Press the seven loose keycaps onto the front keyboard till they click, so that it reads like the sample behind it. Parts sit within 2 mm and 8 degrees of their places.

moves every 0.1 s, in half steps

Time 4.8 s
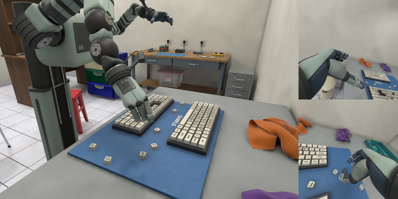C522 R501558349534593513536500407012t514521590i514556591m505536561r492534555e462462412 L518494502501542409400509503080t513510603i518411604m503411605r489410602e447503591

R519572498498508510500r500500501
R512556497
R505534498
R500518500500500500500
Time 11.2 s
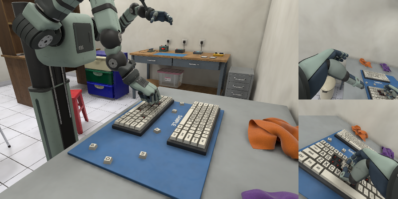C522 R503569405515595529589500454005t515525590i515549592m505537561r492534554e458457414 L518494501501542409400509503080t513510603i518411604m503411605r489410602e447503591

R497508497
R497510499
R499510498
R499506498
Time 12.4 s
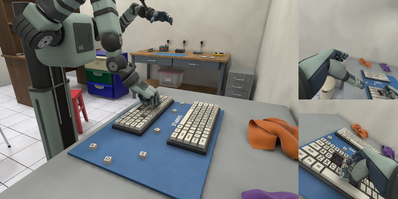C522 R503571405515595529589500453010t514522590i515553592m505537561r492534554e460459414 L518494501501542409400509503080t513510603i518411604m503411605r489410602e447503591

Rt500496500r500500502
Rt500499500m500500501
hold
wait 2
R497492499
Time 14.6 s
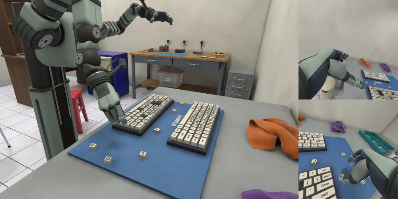C522 R484562357541591509520500402015t514520590i514559592m505537562r492534555e454455403 L518494501501542409400509503080t513510603i518411604m503411605r489410602e447503591

R468510429500536496500e516524482
R468526429500536496500e523536474
R470538434500536496500e528548470
R476540447501530497500
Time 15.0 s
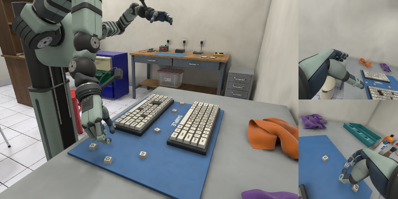C522 R478567342544590497493500400015t514520590i514559592m505537562r492534555e458462397 L518494501501542409400509503080t513510603i518411604m503411605r489410602e447503591

R483534464499520498500
R488524479499512498500
R494514492
R497506497
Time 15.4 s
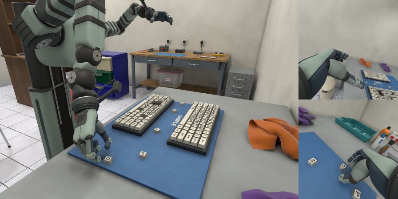C522 R475573336545589492482500402015t514520590i514559592m505537562r492534555e461468394 L518494501501542409400509503080t513510603i518411604m503411605r489410602e447503591

R497504499
hold
hold
hold
R503504497500502500500
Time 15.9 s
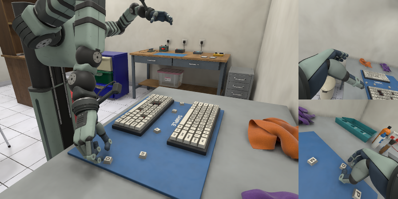C522 R475574336545589492482500402015t514520590i514559592m505537562r492534555e461469394 L518494501501542409400509503080t513510603i518411604m503411605r489410602e447503591

R507510492
R506512493
R503510497
R499506498
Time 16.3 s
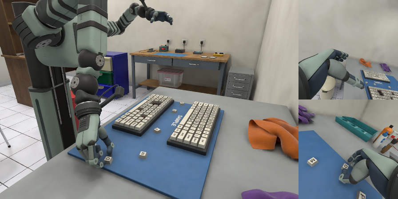C522 R477576335545589492481500402015t514520590i514559592m505537562r492534555e463471393 L518494501501542409400509503080t513510603i518411604m503411605r489410602e447503591

R497502499
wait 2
Rt500502500i500498500
Rt500505500i500495500
hold
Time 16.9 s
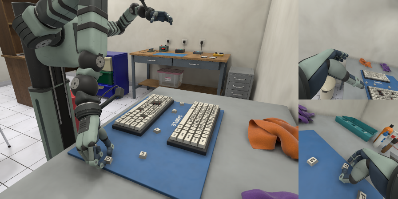C522 R477577335545589492482500402013t514522590i514557592m505537562r492534555e463471393 L518494501501542409400509503080t513510603i518411604m503411605r489410602e447503591

Rt501504500i501495500
Ri501495500
Ri501495500
Rt500502500i500495500
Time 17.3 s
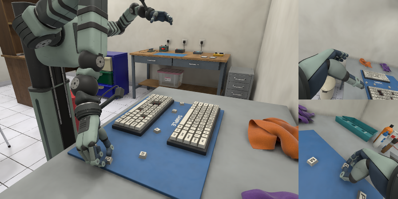C522 R477576335545589492482500402006t515526590i515551592m505537562r492534555e463471393 L518494501501542409400509503080t513510603i518411604m503411605r489410602e447503591

Rt500502500i500495500
Rt500499500i500499500
Ri500499499r500500499
Rt500500499m500500499
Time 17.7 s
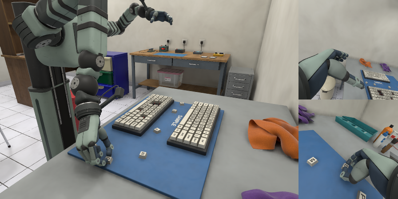C522 R477576335545589492482500402005t515525591i515549592m505537562r492534555e463471393 L518494501501542409400509503080t513510603i518411604m503411605r489410602e447503591

Rt500502499i500498499r500500498
Rm500500498
R497500499
hold
hold
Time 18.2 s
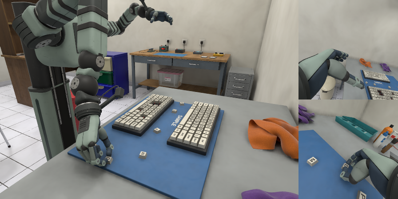C522 R477576335545589492482500402005t515525590i515549592m505537560r492534554e463471393 L518494501501542409400509503080t513510603i518411604m503411605r489410602e447503591

R497490499
R498476501
R500458504500496500500
R502446510500488500500
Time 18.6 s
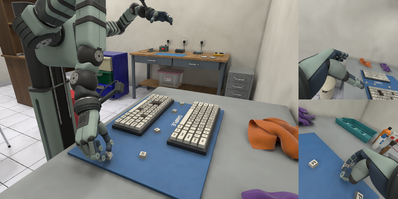C522 R477572335545589492483500402005t515525591i515549592m505537560r492534554e460467394 L518494501501542409400509503080t513510603i518411604m503411605r489410602e447503591

R506450519500478500500
R511464528500468500500
R512480532500462500500
R512492532500460500500
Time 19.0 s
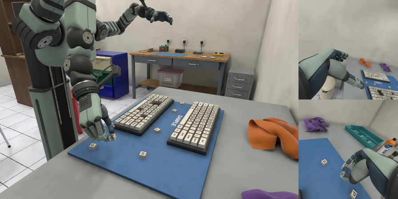C522 R479563341545589502505500400005t515525591i515549592m505537560r492534554e454458394 L518494501501542409400509503080t513510603i518411604m503411605r489410602e447503591

R512496532500462500500
R512496532500462500500
R513496534500462500500
R513496534500462500500
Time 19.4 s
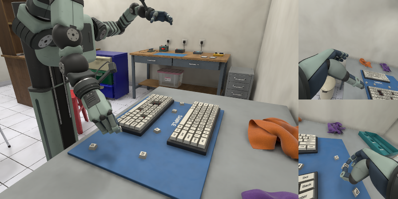C522 R483563349543589515533500406005t515525591i515549592m505537560r492534554e448455387 L518494501501542409400509503080t513510603i518411604m503411605r489410602e447503591

R515496533500460500500
R514498531500460500500
R512498532500462500500
R513498534500462500500
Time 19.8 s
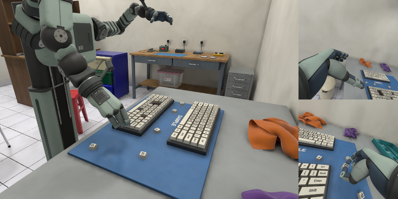C522 R486562357537589527559500419005t515525591i515549592m505537560r492534554e443455381 L518494501501542409400509503080t513510603i518411604m503411605r489410602e447503591

R514498535500462500500
R514498535500462500500
R514498535500462500500
R514498535500462500500
